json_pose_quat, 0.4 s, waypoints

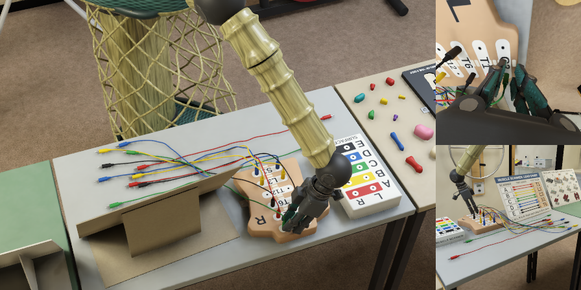R 782 -568 61, -31 -18 -93, 49 -87 0, 20. Camera 1133 -1498 1464, -35 57 -74, 86 50 -2
{"arm": {"position": [0.782, -0.568, 0.061], "rotation": [0.047, 0.952, 0.247, -0.176], "gripper": 0.020}}

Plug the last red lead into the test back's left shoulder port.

{"arm": {"position": [0.790, -0.530, 0.111], "rotation": [0.042, 0.953, 0.254, -0.158]}}
